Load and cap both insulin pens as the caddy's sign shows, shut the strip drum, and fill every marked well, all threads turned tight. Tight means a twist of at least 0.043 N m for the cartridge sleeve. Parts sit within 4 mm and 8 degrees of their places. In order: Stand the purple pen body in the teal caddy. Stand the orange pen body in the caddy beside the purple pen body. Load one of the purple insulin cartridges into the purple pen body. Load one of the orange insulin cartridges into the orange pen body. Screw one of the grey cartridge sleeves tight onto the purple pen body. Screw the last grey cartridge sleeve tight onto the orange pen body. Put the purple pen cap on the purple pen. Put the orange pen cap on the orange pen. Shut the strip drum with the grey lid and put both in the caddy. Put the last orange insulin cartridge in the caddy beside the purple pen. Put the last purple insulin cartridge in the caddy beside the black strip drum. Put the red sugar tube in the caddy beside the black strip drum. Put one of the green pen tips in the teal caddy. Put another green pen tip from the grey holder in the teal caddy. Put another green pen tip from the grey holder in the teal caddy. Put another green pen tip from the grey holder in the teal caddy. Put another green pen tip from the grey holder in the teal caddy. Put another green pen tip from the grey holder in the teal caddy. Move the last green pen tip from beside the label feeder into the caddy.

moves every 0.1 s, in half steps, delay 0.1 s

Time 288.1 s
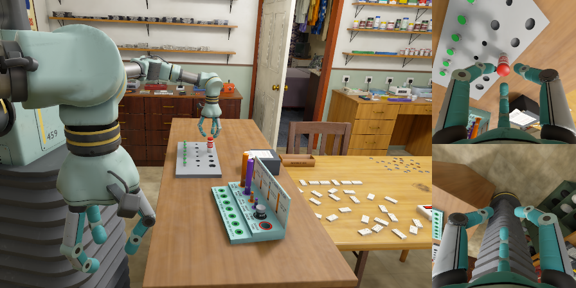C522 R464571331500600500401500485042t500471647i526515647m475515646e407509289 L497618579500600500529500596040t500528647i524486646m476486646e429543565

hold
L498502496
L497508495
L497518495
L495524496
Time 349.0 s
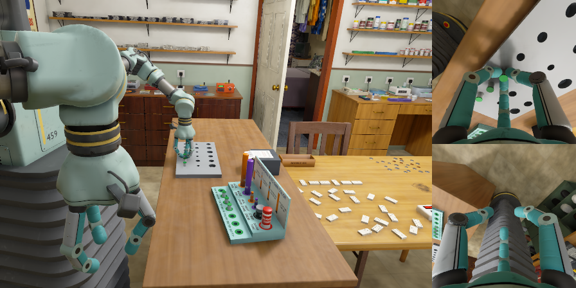C522 R464571331500600500401500485042t500471647i526515647m475515646e407510289 L469637559500600501521499598009t500512646i511494645m489494645e412537569

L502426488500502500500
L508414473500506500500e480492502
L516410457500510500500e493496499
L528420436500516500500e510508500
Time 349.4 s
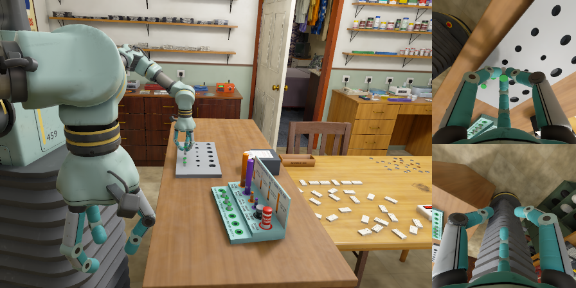C522 R464571331500600500401500485042t500471647i526515647m475515646e407509289 L470625557500600501523499597009t500512646i511494645m489493646e408534569

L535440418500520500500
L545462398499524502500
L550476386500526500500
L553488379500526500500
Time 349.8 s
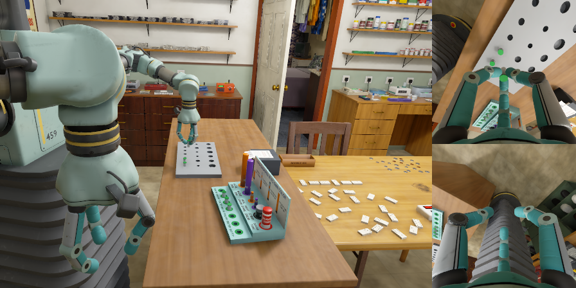C522 R464571331500600500401500485042t500471647i526515647m475515646e407510289 L476615542500600501534499594009t500512646i511494645m489493646e416538568

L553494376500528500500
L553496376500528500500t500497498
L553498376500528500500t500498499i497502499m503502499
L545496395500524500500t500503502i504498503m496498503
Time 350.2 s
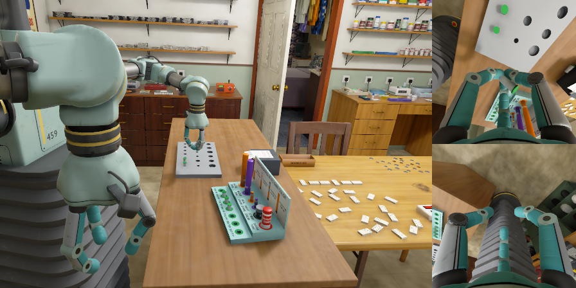C522 R464571331500600500401500485042t500471647i526515647m475515646e407510289 L486614521500600501549499587000t500508644i507496643m493496643e433548563

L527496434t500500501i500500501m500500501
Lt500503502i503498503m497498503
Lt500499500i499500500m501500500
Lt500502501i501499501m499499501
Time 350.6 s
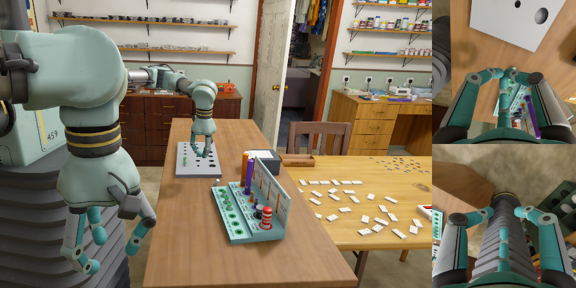C522 R465571330500600500401500485042t500471647i526515647m475515646e407510289 L491614510500600501556499583005t500510646i509495646m491495646e441551560

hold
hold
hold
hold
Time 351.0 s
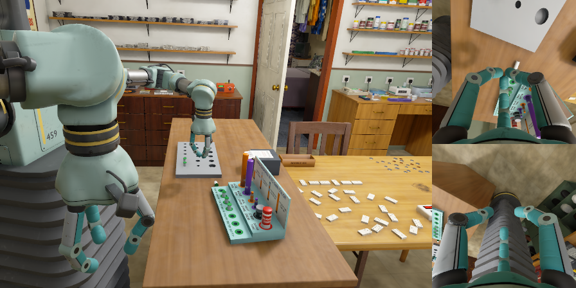C522 R464571331500600500401500485042t500471647i526515647m475515646e407510289 L491614510500600501556499583006t500511647i509495646m491494646e441551560

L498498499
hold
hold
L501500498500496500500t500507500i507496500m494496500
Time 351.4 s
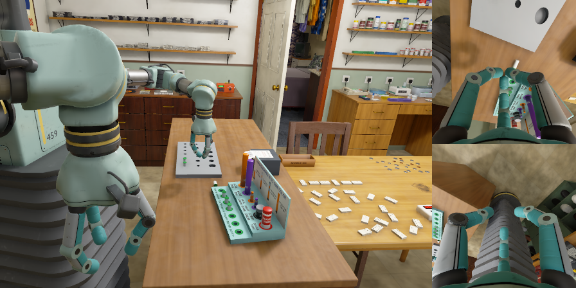C522 R464571331500600500401500485042t500471647i526515647m475515646e407510289 L491614510500600501556499583006t500511647i509495646m491494646e441551560

L506504499500490500500t500512500i511494500m489494500
L512508497500482500500
L518512497500474500500
L524518496500468500500
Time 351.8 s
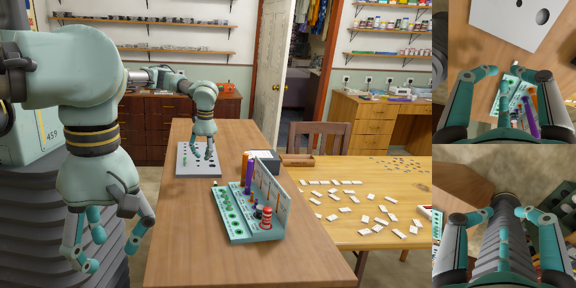C522 R464571331500600500401500485042t500471647i526515647m475515646e407510289 L493616510500600501549500587028t500523647i519489646m481489646e443553559

L527522496500462500500
L528526497498458499500
L528526497498456499500
L527528498498456499500
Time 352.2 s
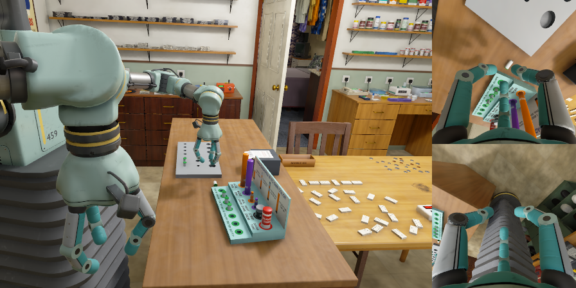C522 R464571331500600500401500485042t500471647i526515647m475515646e407510289 L498620509500600500527500596030t500523647i520489646m480488646e446556556

L524532496500458500500
L520536498501458498500
L515540497501462498500
L511540499501466498500
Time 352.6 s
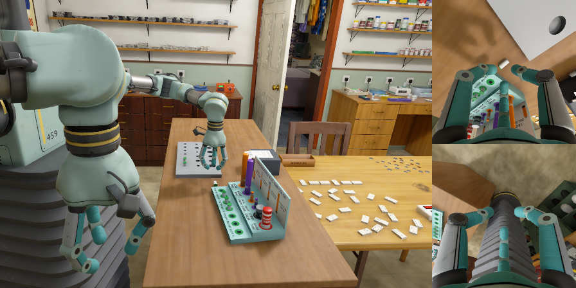C522 R464571331500600500401500485042t500471647i526515647m475515646e407510289 L502627509500600500502500600030t500523647i520489646m480488646e448560554

L507538498498474499500
L503530500498480499500
L500524500500486500500
hold
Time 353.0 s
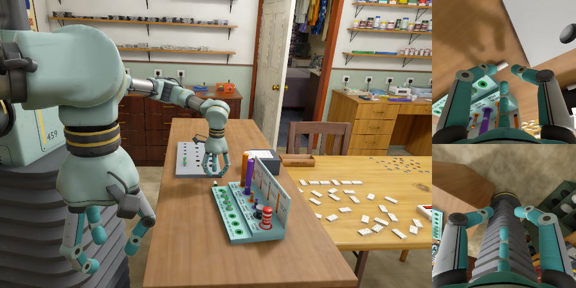C522 R464571331500600500401500485042t500471647i526515647m475515646e407510289 L503633509500600500488500599030t500523647i520489646m480488646e449564552

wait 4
L497498500
hold
hold
hold
L499508502498502499500t500498500i498501500m502501500
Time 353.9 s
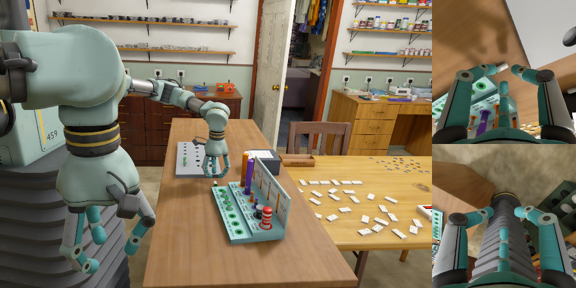C522 R464571331500600500401500485042t500471647i526515647m475515646e407510289 L503634509500600500487500599030t500523647i520489646m480488646e449564552

L500518503498504499500t500497499i496502499m504502499
L500530503t500498500i498501500m502501500
L500534500t500497499i497502499m503502499
L500532500t500501501i501499501m499499501
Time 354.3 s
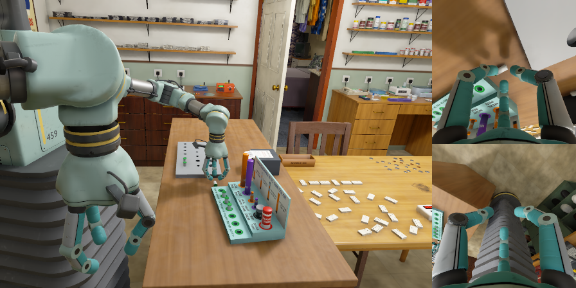C522 R464571331500600500401500485042t500471647i526515647m475515646e407510289 L504638509500600499489501599024t500520646i517490646m483490646e449566552

L498526499t500501500i501500500m499500500
L497518500t500497499i496502499m504502499
L497512500t500500501i501500500m499500500
Lt500497499i497502499m504502499
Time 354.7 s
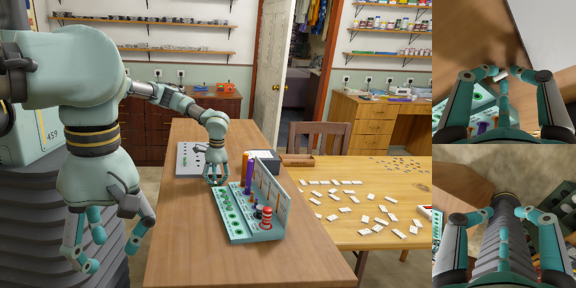C522 R464571331500600500401500485042t500471647i526515647m475515646e407510289 L504643509500600499489501599021t500519646i516491646m484491646e449568551

Lt500501501i501499501m499499501
Li501499501
L498498499
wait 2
Lt500502500
Lt500496500i497502500m503502500
Li496502500m504503500
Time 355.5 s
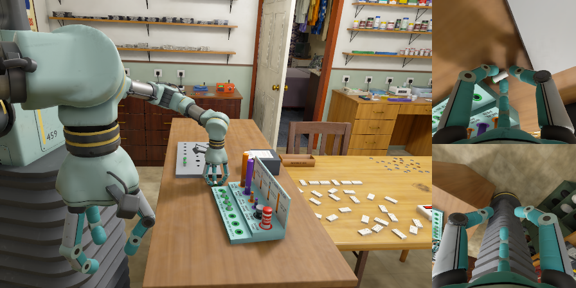C522 R464571331500600500401500485042t500471647i526515647m475515646e407510289 L504643509500600500489500599023t500520646i517490646m483490647e449569551

hold
Li498501499m502501499
Lt500496498i494503497m506503497
hold
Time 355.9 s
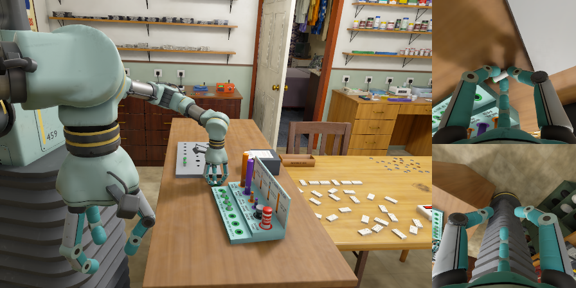C522 R464571331500600500401500485042t500471647i526515647m475515646e407510289 L504643509500600500489500599015t500516646i514492646m486492647e449569551

hold
hold
L494490498
L490484497500496500500
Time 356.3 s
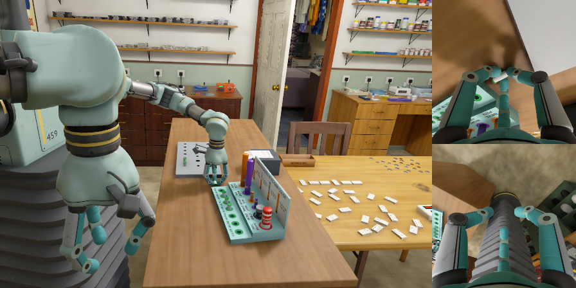C522 R464571331500600500401500485042t500471647i526515647m475515646e407510289 L504643509500600499489501599013t500514646i513493646m487493646e449569551

L482476494500494500500
L475474490500490500500
L466470485500488500500
L455472482500486500500
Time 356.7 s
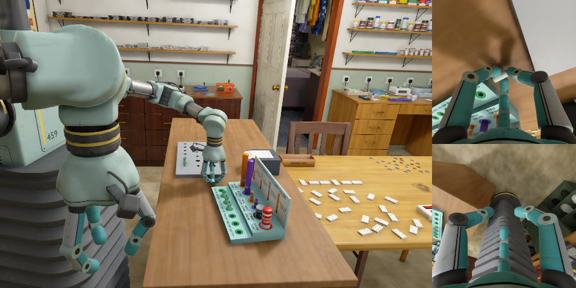C522 R464571331500600500401500485042t500471647i526515647m475515646e407510289 L501640508500600500485500599013t500514646i513493646m487493646e448567552

L446476478500484500500
L440486476500484500500
L437492473500484500500
L436500472500484500500
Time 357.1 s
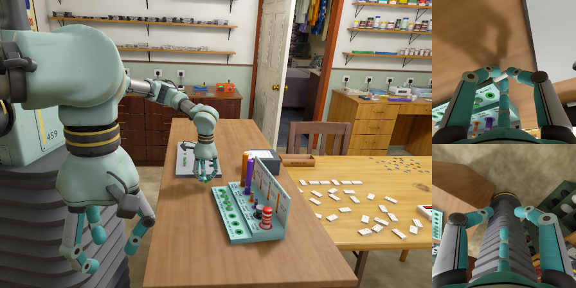C522 R464571331500600500401500485042t500471647i526515647m475515646e407510289 L491636503500600500475500597013t500514646i513493646m487493646e444566555

L439508474500484500500
L445516476500484500500
L452520480499486502500
L461520482499488502500
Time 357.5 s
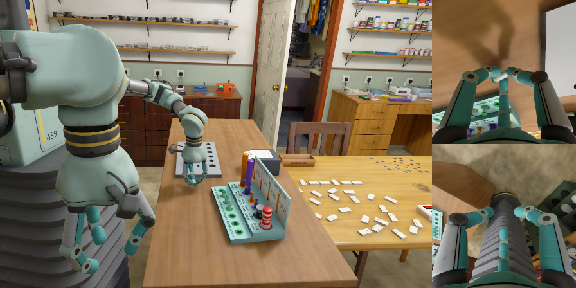C522 R464571331500600500401500485042t500471647i526515647m475515646e407510289 L481639499500600500466500594013t500514646i513493646m487493646e441567556

L472520488500492500500
L481516492500494500500
L490514497
L496508499
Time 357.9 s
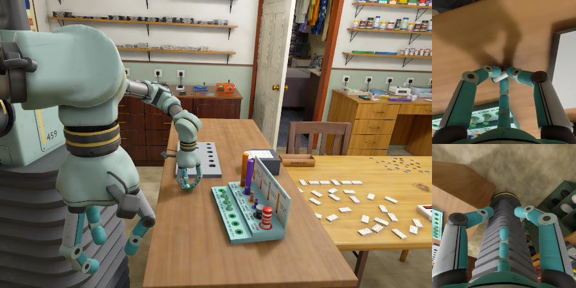C522 R464571331500600500401500485042t500471647i526515647m475515646e407510289 L477642497500600500462500592013t500514646i513493646m487493646e440569556

hold
L497500500
hold
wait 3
L499498502
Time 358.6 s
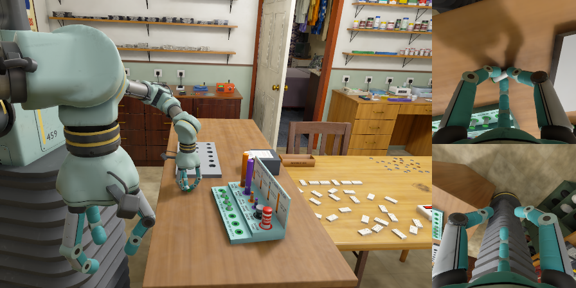C522 R464571331500600500401500485042t500471647i526515647m475515646e407510289 L477643497500600500462500592013t500514646i513493646m487493646e440570555

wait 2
Lt500499500i497501499m503501499
L497498500t500499500i499500500m501500500
Lt500502500i501499500m499499500
Lt500503500i503499500m497499500
Lt500504500i503498500m497498500
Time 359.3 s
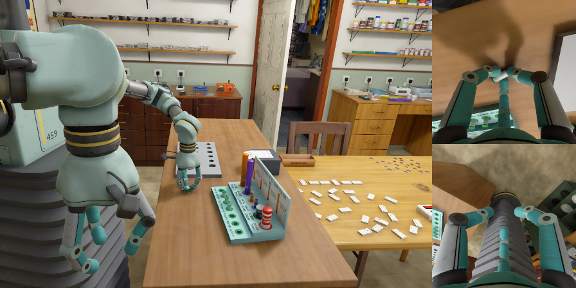C522 R464571331500600500401500485042t500471647i526515647m475515646e407510289 L477643497500600500462500592015t500515646i514492646m486492646e440569556

hold
Lt500502500i502499500m498498500
hold
Lt500501500
Lt500501500i501499500m499500500
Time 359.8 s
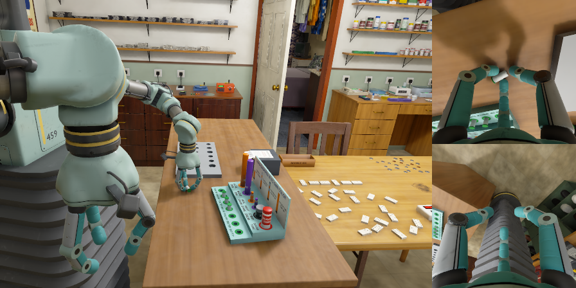C522 R464571331500600500401500485042t500471647i526515647m475515646e407510289 L477643497500600500462500592024t500520646i518490646m483490646e440569556

Lm499500500
hold
Lt500501500
Lt500501501
L497496500
L497490500500502500500
L499484502500506503500
L500478500501512506500
L500476500501518511500t500504500i504498501m496497501
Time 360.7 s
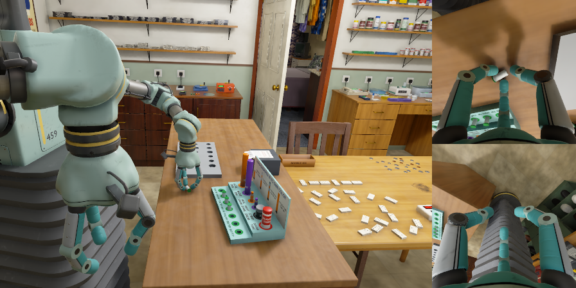C522 R464571331500600500401500485042t500471647i526515647m475515646e407510289 L477641497499600500464500593025t500521647i518490646m482490646e440569556

L500476500502524514500
L500476500502528517500
L500482500502534520500m498499500
L501486498503536522500
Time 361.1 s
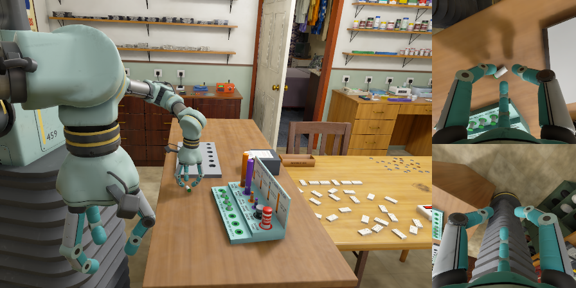C522 R464571331500600500401500485042t500471647i526515647m475515646e407510289 L477637498489599502480496598033t500525647i521488647m479487647e444567554

L500490497503538522500
L501488498503538522500
L498488499503538522500
L498488499503538522500
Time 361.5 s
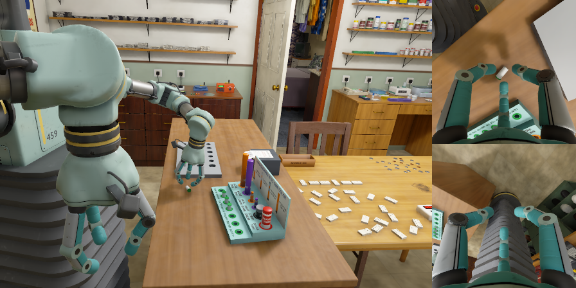C522 R464571331500600500401500485042t500471647i526515647m475515646e407510289 L477636497477597507503493600034t500525647i521488647m478487647e451567550

L498490499503538522500
L501490498503538522500
L500490497503538522500
L500490497503538522500
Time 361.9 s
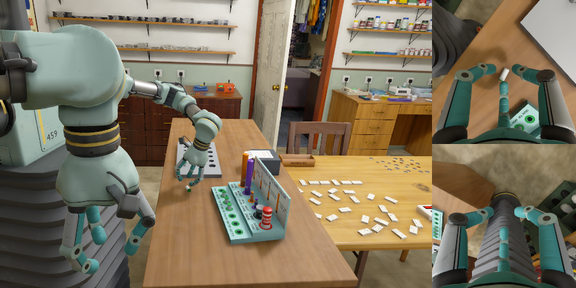C522 R464571331500600500401500485042t500471647i526515647m475515646e407510289 L477634497466593515527494596034t500525647i521488647m478487647e457566545

L500490497503538522500
L500490497503538522500
L501490496503538522500
L501490496504536521500
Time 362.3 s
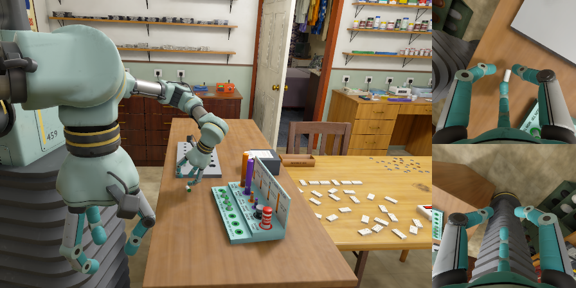C522 R464571330500600500401500485042t500471647i526515647m475515646e407510289 L477633497458587525548498588034t500525647i521488647m478487647e464564540

L501490496504536521500
L499492494503538522500
L501492493503538522500
L501494493503538522500
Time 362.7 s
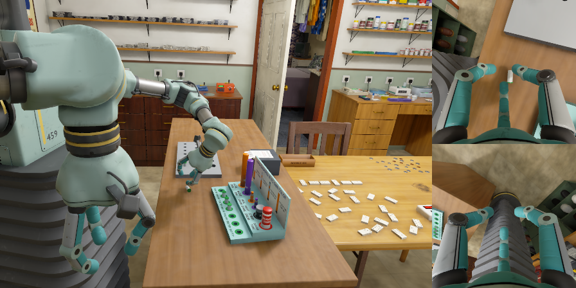C522 R464571330500600500401500485042t500471647i526515647m475515646e407510289 L478631496454581536566504575034t500525647i521488647m478487647e471561533

L501494493503538522500
L501496493503538522500
L500496490503538522500
L502500491501538521500
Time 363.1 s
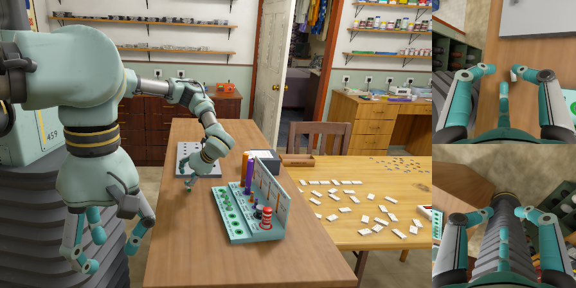C522 R464571330500600500401500485042t500471647i526515647m475515646e407510289 L478631495453574548580513558034t500525647i521488647m478487647e477559525

L501502493501538521500
L499504494503538522500
L498506496503536522500
L498506496503536522500
